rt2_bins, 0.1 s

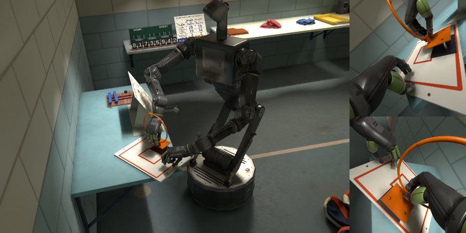R 580 -5 780, -1 2 -100, 94 33 0, 0, tips 17 42 124, 21 58 126, 5 55 125, -12 51 121, -28 52 109. L 631 137 738, 26 -32 -91, -57 71 -41, 30, tips 15 -25 124, 24 -69 125, 6 -70 125, -10 -40 66, -22 -39 59. Base. Camera 1428 1037 1724, -59 -62 -51, -70 71 -6

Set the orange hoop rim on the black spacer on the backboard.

0 128 128 127 128 128 128 254 128 128 128 128 128 128 128 128 128 128 128 128 128 128 128 128 128 128 128 128 128 141 128 128 128 128 128 128 128 128 128 128 128 128 128 128 128 128 128 128
